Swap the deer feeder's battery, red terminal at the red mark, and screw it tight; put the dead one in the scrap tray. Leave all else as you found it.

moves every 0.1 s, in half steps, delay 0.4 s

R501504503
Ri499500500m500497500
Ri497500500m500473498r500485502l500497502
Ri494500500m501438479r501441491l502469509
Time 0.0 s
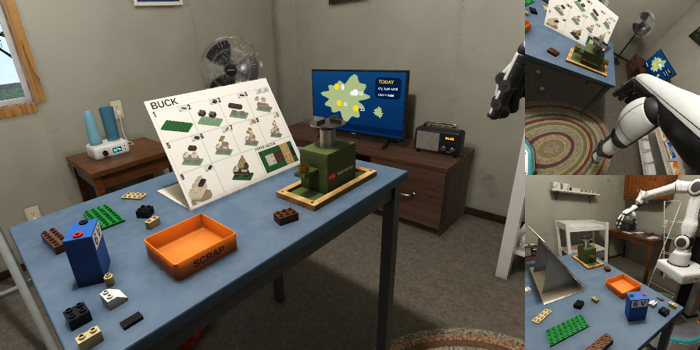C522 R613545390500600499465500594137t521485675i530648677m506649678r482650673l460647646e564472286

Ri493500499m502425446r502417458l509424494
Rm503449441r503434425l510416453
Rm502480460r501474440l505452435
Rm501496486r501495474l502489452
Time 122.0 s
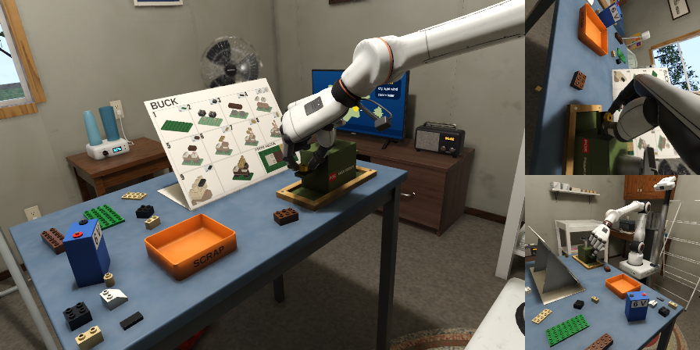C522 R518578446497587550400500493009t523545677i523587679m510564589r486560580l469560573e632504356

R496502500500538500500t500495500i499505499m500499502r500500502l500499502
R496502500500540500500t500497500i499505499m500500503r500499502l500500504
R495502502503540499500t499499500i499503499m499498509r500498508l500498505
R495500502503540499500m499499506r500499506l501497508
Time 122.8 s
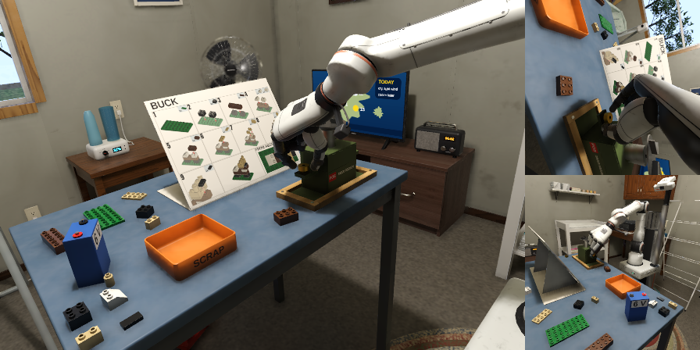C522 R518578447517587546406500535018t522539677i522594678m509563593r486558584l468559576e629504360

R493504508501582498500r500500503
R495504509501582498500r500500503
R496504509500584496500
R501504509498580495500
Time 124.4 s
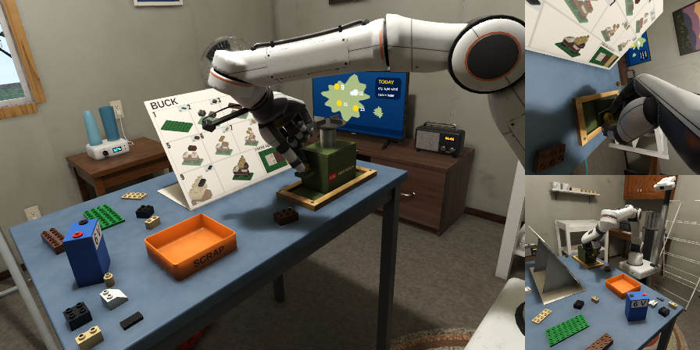C522 R517578448549587491518500598017t522540677i522594678m509562605r486557594l469556585e580518381

R504502500500494500500i500495500
R503502499500490500500t500506499i500496499r500500499l501500499
R503500497500476500500t501513497i501492497m500500496r500500496l501500496
R505500493500456500500t501518495i502487495
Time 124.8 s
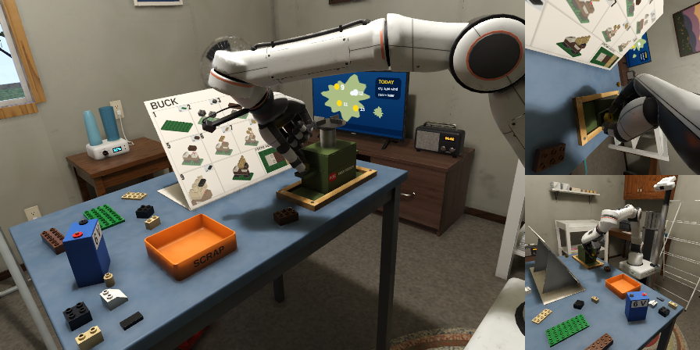C522 R517578448549587492516500599011t522544677i522590678m509562605r486557594l469556585e580518380

R505500491501436503500t501516495m500500495r500500496l501501496
R506500490501422503500i502487496m500500495r500500496l501501496
R506500490500418504500r500500496
R508500490500416504500t499515496m500500496r500501496l500501497
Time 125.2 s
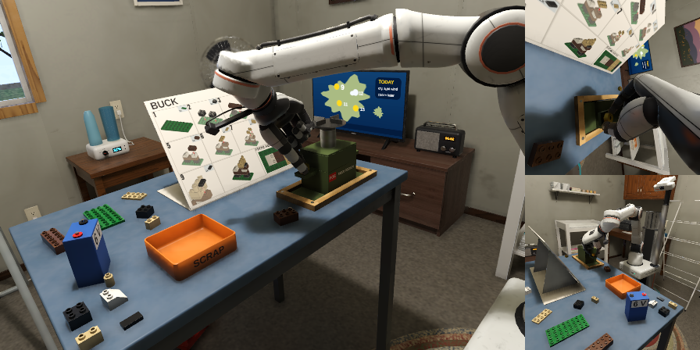C522 R517578448551586496507501600010t522544677i522588678m509562604r486557592l470556583e583516379

R512500492500414504500m500500496r500501496l500501497
R511500494500422506500
R510500495500438506500m500500496r499501496l500501497
R510500497500454504500
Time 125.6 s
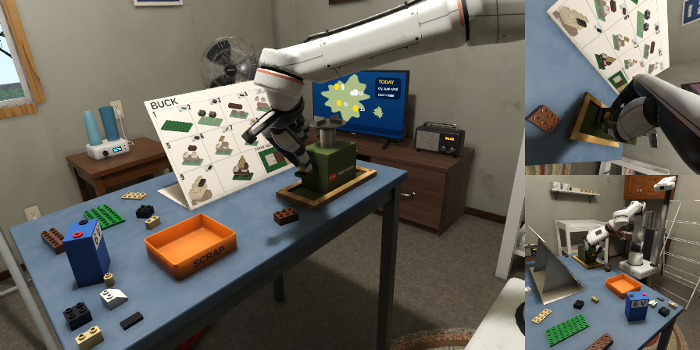C522 R517578447547586522455501589008t523545676i522587677m509562598r486557586l470557578e603507370

R507500498499458504500m500501496r499502498l500501498
R506500500499458504500
R508500501499458504500
R508500501499460502500i502486496m500501499r500502499
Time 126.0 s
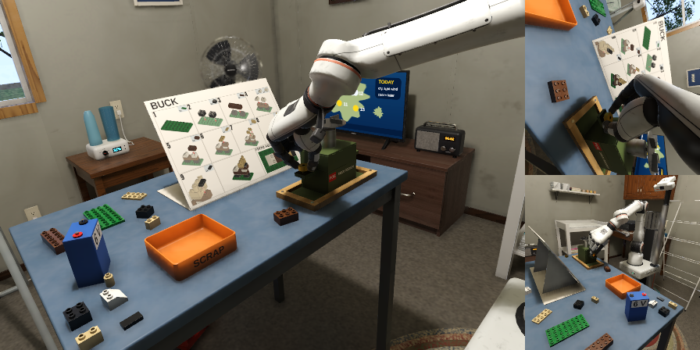C522 R518578446525586544412501548008t523546676i522588678m509562592r486558581l469558574e623504363

R506500502499464502500
R506500502499466502500
R506500502499468502500
R503498503499480502500
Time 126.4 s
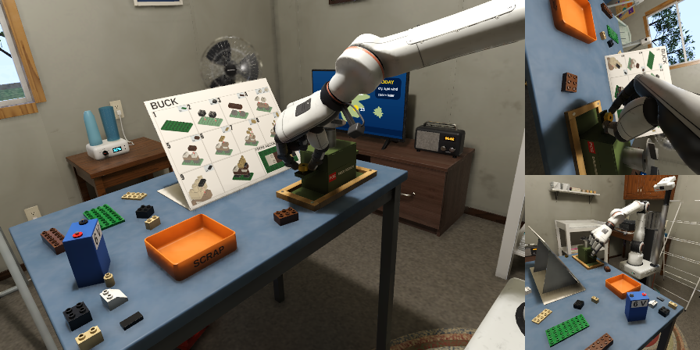C522 R518578446510586549402501519008t523546676i522588678m510563589r486560580l469559573e631504358

hold
R501500503500498500500
hold
Rt498514496
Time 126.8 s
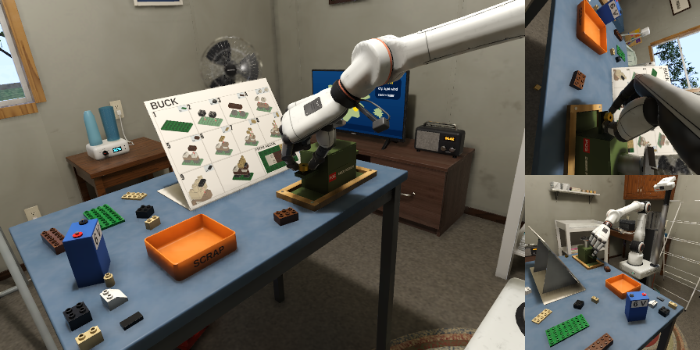C522 R518578446498586550400500495009t523546676i522588678m510564588r486561579l469559572e632504356

Rt499510497i502489497
R500500500499504502500t500503499i501496499
R499500502500508500500t500499500i500501500
R498500499500518500500t500499500
R498502499500528500500t499499500i499502500
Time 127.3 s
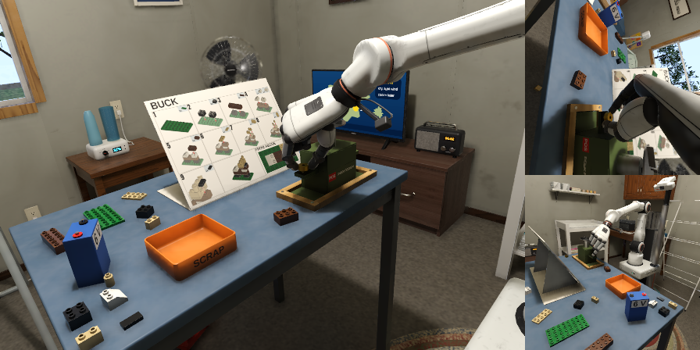C522 R518578446497587550400500493009t523546676i522588678m510564588r486561579l469559572e632504356

R496502499500534500500t500498500i500502500
R496502500500538500500i500502500
R496502500500540500500i500502500
R495502502500540500500t500498500i500501500m500500503r500499502l500499502
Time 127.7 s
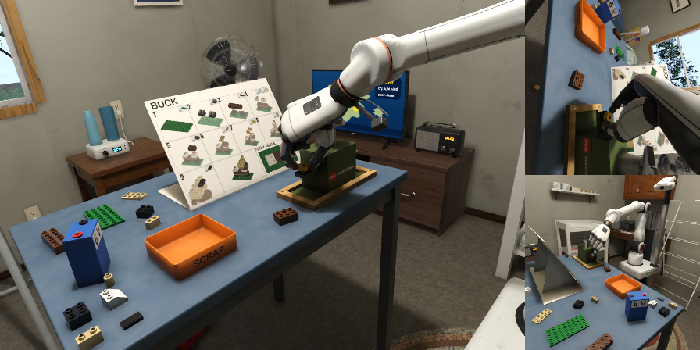C522 R518578447499587550400500498011t523544676i522590678m510564588r486561579l469559572e632504356

R496504500501540498500t499498500m500495506r500500505l501496504
R496504500501540498500m499500508r500498505l501498507
R497502503503546499500t499499500i499500500m499500505r500497509l501499504
R495502507503562499500m499503507l500500502
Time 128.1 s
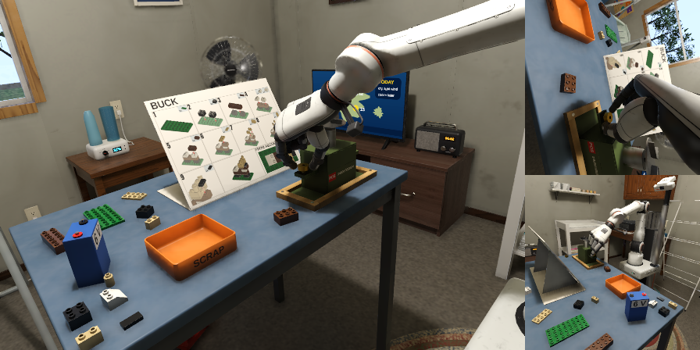C522 R518578447514587547404500528015t523542676i522592678m510564588r486561579l469559572e630504359

R493504508501578498500r500501504l500500502
R493504508499584497500m500501505r500500503
R495504509500584496500m500500503l501500502
R499504508500582496500r500499502l501500502
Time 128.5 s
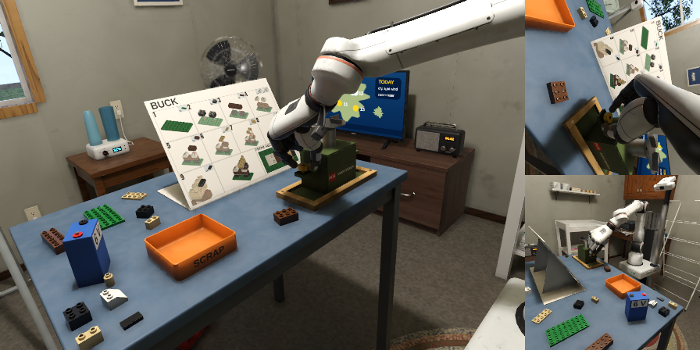C522 R518578447525587542415500552016t522541676i522593678m509562596r486559585l469556578e623504363

R501504509500580496500m500499502l500500502
R501504509500574496500i501499500m499499502l500500503
R500506504498556495500
R502506501498528495500m499500501
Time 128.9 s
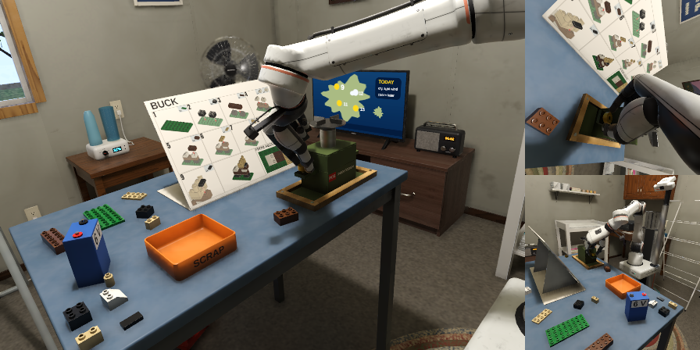C522 R517578448543588521456500590017t522540676i521594678m509563602r486558592l469556581e601507371

Rm500500501
Rm500500501
R504504500
hold
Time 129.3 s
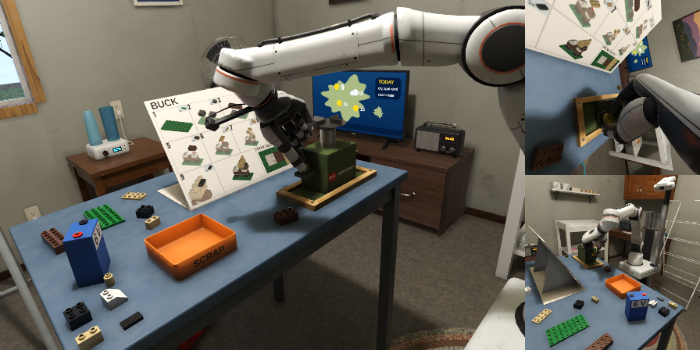C522 R517577448548588495511500599017t522540676i522593678m508562604r486557593l469556584e582517380

hold
Rm499500500
R504502500
hold
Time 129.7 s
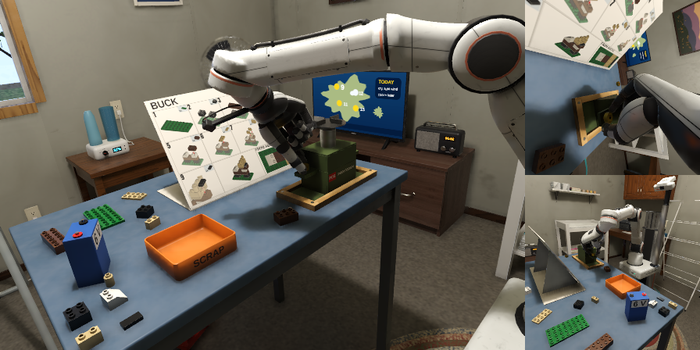C522 R517578448549587491518500598016t522540676i523593678m508562605r486557593l469556584e580518381

Rm499500500
Ri501500500
Rt500502500i501497500
Rt500504500i501495500
R503502499500498500500t500504500
R503502499500496500500t500504500i501494500m499500501
Rt500502500i500496499
R503502499499496502500t500507498i500491497m501500497r500500497l501500498
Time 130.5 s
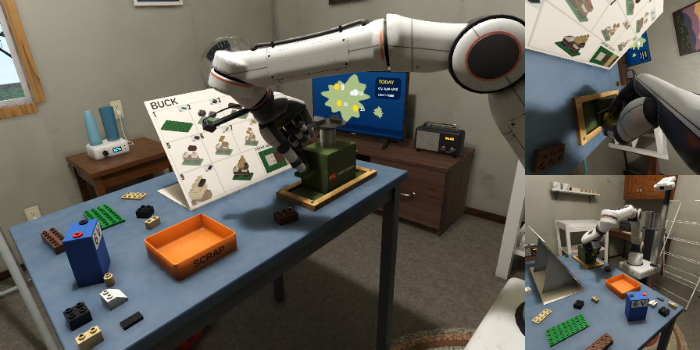C522 R517578448549586491518500598015t522540676i524592678m507562605r486557593l469556584e580518381

R503502499500490500500t501513496i501486495m501499495r500500496l501501496
R503500497502474501500t501514496i501485495m501500495r500500496
R505500493502454501500t501514496m501500495r500500496l501501496
R505500491501436503500m501500496r500500496l501501497
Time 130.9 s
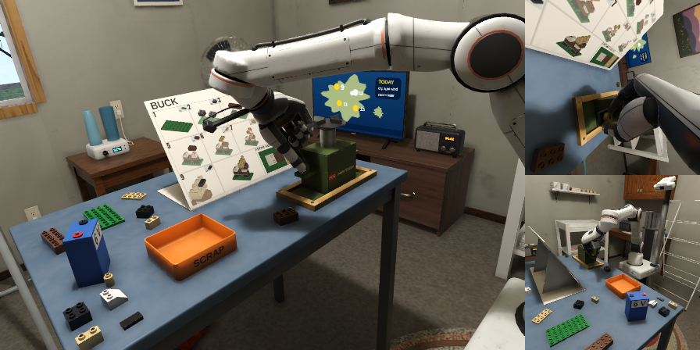C522 R517578448550586492516500599011t522543677i525589679m506562606r486557593l469556584e580518380

R504500489499424502500i500486496m501500496r500501496l500501497
R507500488500418504500m501500496r500501496l500501497
R509500488500416504500m501500496r499501496l500501497
R512500490500414504500i502485495m500500496r499501496l500501497
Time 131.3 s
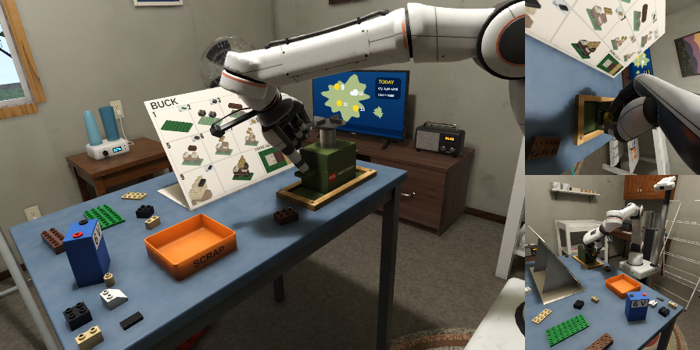C522 R517578448551586501497500600009t522545676i524587678m508562599r486557588l470557580e587514377

R512500492500420504500t499512497m500501496l500501497
R510498495500438506500r500502498
R510500497498452506500i502484495m500502498
R510500497499458504500
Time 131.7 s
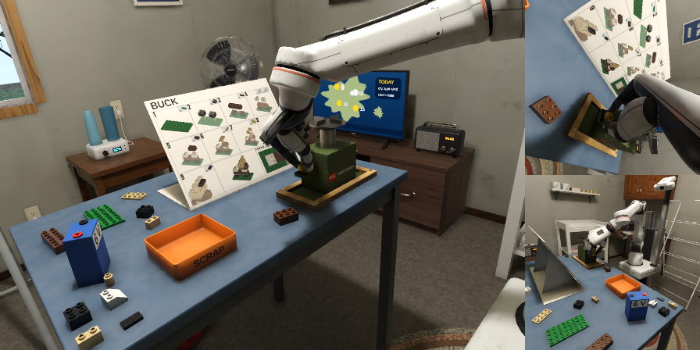C522 R517578447540586532436501577008t523546676i522588678m509562593r486558583l469559575e609506368

R509500499499458502500m500501499r499502499
R509500499499458502500
R508498501499462502500
R508498501499464502500
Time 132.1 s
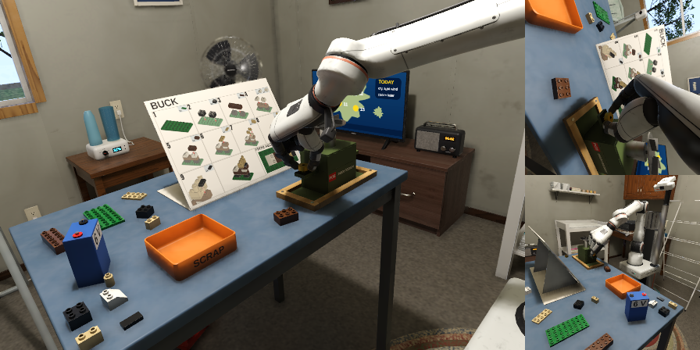C522 R518578447523586545411501545009t522546676i522588678m509563590r486560580l469560573e626504361

R508498501499464502500
R506498502499468502500
R503498503499480502500
hold
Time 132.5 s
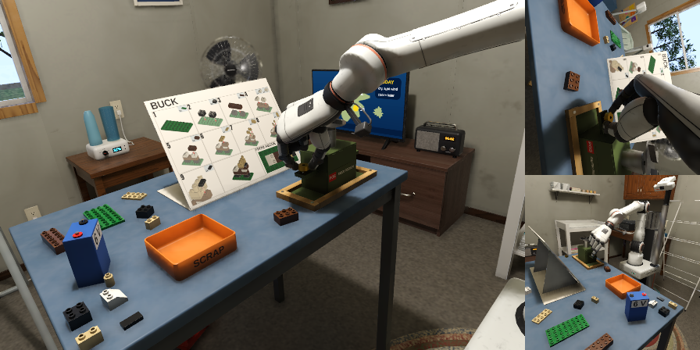C522 R518578446507586550401501513009t522546676i522588678m509564589r485561580l469560572e631504357

Rt498513496
hold
Rt498509498i502488497
R502498501499502502500t500503499i501496499
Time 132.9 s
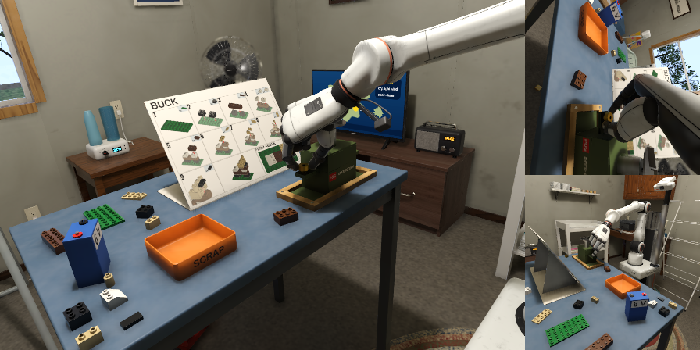C522 R518578446497586550400500493009t522546676i522588678m509564589r485561580l469560572e632504356

R500500500500508500500t500499500i500501500
R500500500500518500500t500499500
R498502499500528500500t500498500i499501500
R496502500500534500500t500498500i499502500
R496502500500538500500t500498500
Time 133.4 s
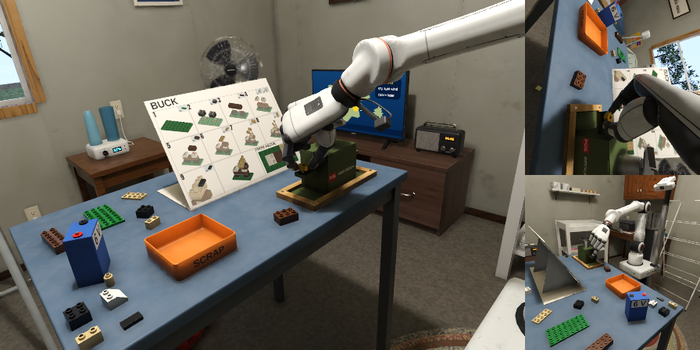C522 R518578446497587550400500494010t522545676i522588678m509564589r485561580l469560572e632504356

R496502500500540500500i500502499
R496502500502540501500m500499502r500499501l500499501
R496504500501540498500t500499500i500501500m500497505r500497504l501497504
R497502501501540498500m500496507r501495506l501496506
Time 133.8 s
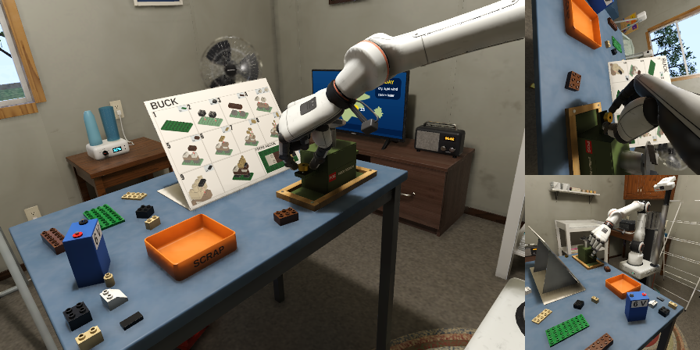C522 R518578447507587549401500513014t522542676i522591678m509564589r485561580l469560572e631504357

R497502503501546498500t500499500m500499509r501498509l500498507
R496502505501562498500l500499504
R493504506501576498500m499500505r500500503l501500502
R493504508501584498500m499500503r499500503l501500502
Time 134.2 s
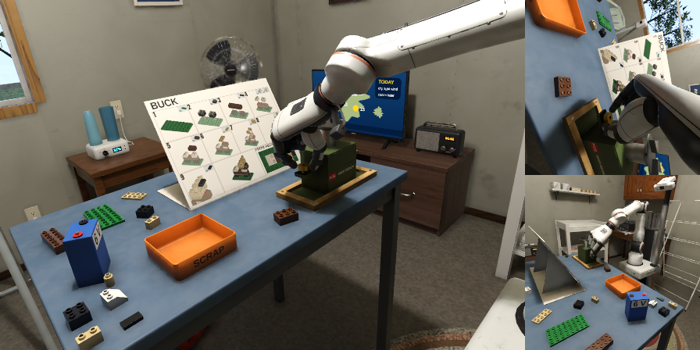C522 R518578447520587545409500542015t522541676i522593678m509562591r485560581l469558574e627504361

R497506507500584496500m500500503r499500503l501500502
R499506508500582496500m500501503r500500503l501500503
R499506508500578496500
R502504507498574495500m500501502r500500501
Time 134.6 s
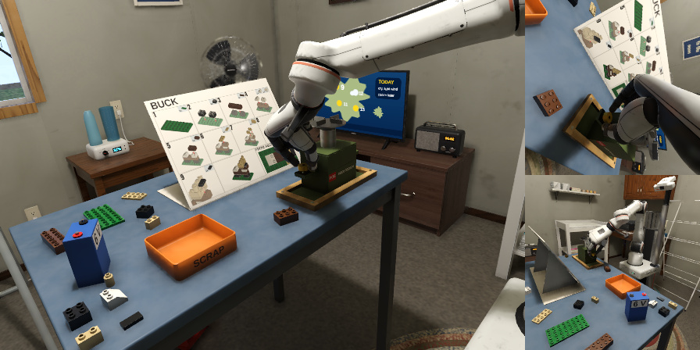C522 R518578447537587531436499577015t522541676i522593678m509561600r486557590l469556581e613505367

R502506505497556497500l500500501
R502508501497526497500
hold
hold
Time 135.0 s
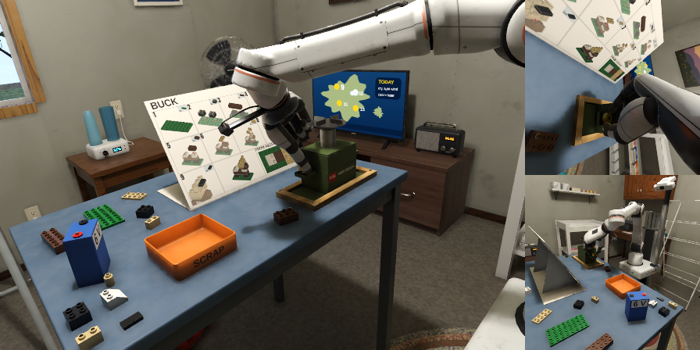C522 R517577448548588505493499600016t522540676i522593678m509561604r486557593l470555584e590512375

hold
Rt500504500i500495500
R504502500500498500500
R504500500500496500500i500495500
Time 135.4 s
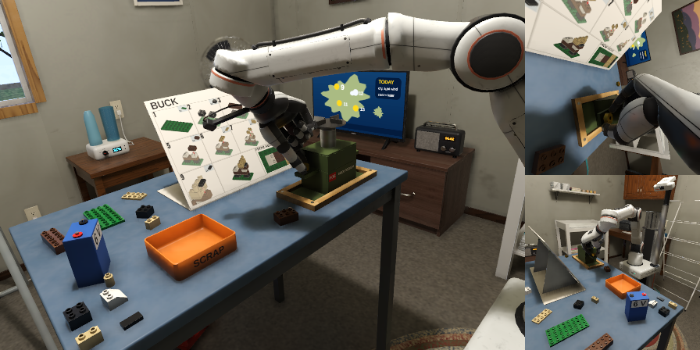C522 R517578448548587491518500598016t522540676i522593678m509561605r486557594l470555585e580518380

R504500500500496500500t500499500i500499500
R503502499500496500500t500505499i501494498m500500499r500500499l500500499
R503502497500492500500t500511497i501488496m500500496r500500496l501500496
R504500495500474500500t501515496i502485495m500500495
